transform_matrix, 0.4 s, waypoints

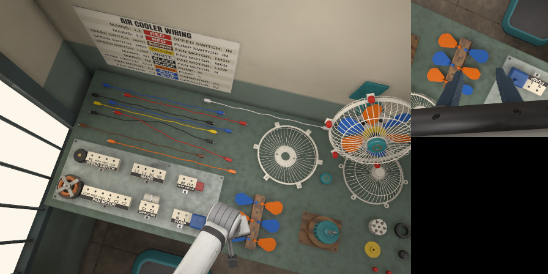R 443 -201 254, -15 -20 -97, -47 88 -11, 47. Base. Camera 455 -116 1255, 26 6 -96, 24 -97 0
matrix: -0.871 -0.467 -0.152 0.443 -0.436 0.877 -0.201 -0.201 0.228 -0.109 -0.968 0.254; gripper: 0.047
base: 0.000 0.000 0.000

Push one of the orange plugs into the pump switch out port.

matrix: -0.694 -0.697 -0.181 0.493 -0.613 0.703 -0.360 -0.184 0.378 -0.139 -0.915 0.240; gripper: 0.022
base: 0.000 0.000 0.001
